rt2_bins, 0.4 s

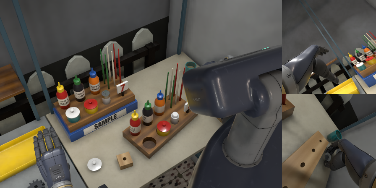R 351 -661 17, -5 -20 -98, 97 -25 0, 25, tips 14 25 124, 24 65 126, 6 64 125, -10 40 61, -21 40 55. L 507 79 254, 75 -43 -50, -43 25 -87, 96, tips 15 12 123, 21 -106 124, 4 -106 125, -13 -107 122, -28 -104 102. Base. Camera 2 336 1070, 39 -54 -75, -81 -59 0

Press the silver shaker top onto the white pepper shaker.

0 123 133 153 128 128 128 228 128 130 127 128 127 128 128 128 128 128 128 126 128 128 126 128 128 128 128 128 128 0 128 128 128 128 128 128 128 128 128 128 128 128 128 128 128 128 128 128
